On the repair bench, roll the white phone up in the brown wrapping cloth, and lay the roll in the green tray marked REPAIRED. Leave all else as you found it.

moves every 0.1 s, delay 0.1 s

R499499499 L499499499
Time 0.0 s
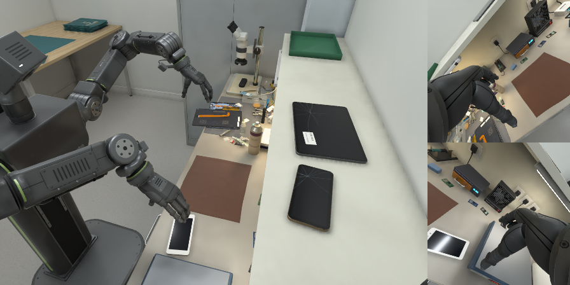C538 R472636355500600500596500470080t513490603i518589604m503590605r489590602l476588586e395585309 L484616465500600500404500530081t513510603i518411604m503410605r489410602l476412586e407589522

L499500500
L499501503499498500500
L498505508497496501500
L498510514494492502500e495514509
L498517519490489504500e493520512
L499524521487486505500e492527515
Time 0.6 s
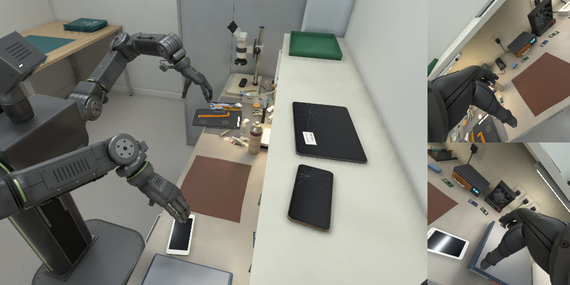C538 R472636355500600500596500470080t513490603i518589604m503590605r489590602l476588586e395585309 L484618467499600496403500525081t513510603i518411604m503410605r489410602l476412586e407591523

L499531520484484507500e494535516
L498539514482483509500e499544515
L498546504480484511500
L498551490479486513500e511556508
L498554472478488514500e520558502
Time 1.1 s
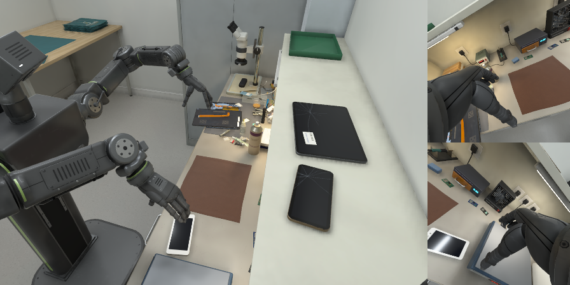C538 R472636355500600500596500470080t513490603i518589604m503590605r489590602l476588586e395585309 L483632473491596472400492505081t513510603i518411604m503410605r489410602l476412586e405605530

Re500500500 L497553451479492515500e529560493
L495550431480496516500e540560484
L490542411483500515500e551552473
L484534396488505514500e560542461
L476526387493508512500e565525452
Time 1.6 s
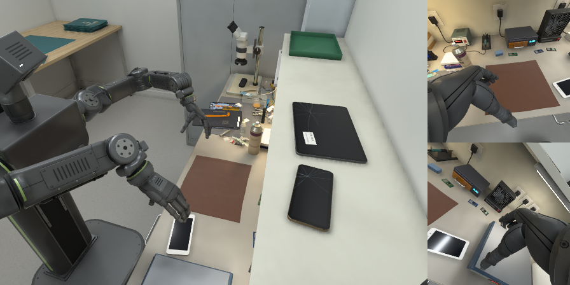C538 R472636355500600500596500470080t513490603i518589604m503590605r489590602l476588586e395585309 L482651450476581446404472501081t513510603i518411604m503410605r489410602l476412586e415628527

L467518386499511509500e567507444
R498500500 L459514391505512505500e565492438
L454511402510512500500e560474434
Re502501501 L453512417515511496500e552461433
L456514435518509491500e542450433
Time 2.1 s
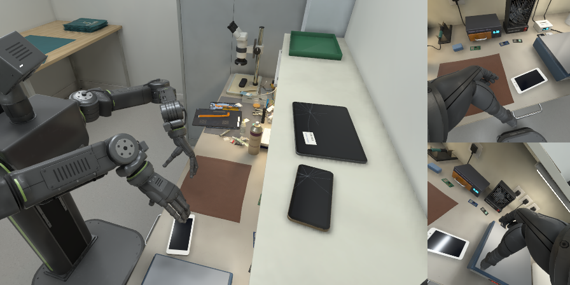C538 R472636355500600500596500470080t513490603i518589604m503590605r489590602l476588586e395585309 L468658408461579452408463514081t513510603i518411604m503410605r489410602l476412586e440632507

L463516454520506487500e531442436
L473517471521503484500e520437442
L484516487521501482500e509434446
L494513499520499481500e500436451
L503509509519497480500e494440458
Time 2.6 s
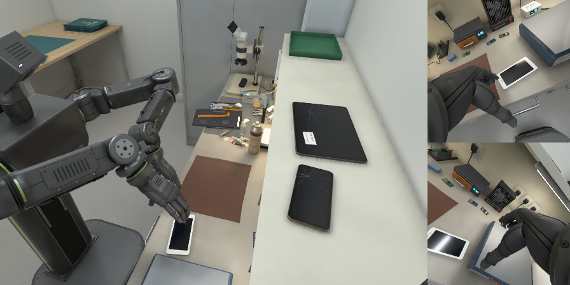C538 R472636355500600500596500470080t513490603i518589604m503590605r489590602l476588586e395585309 L457665393474594478404476512081t513510603i518411604m503410605r489410602l476412586e453610483

L509505514516496481500e489446464
L512502517514496482500e488455470
L512499516511496485500e488465476
L510498513508497489500e490475482
L507498509505498493500e493484488
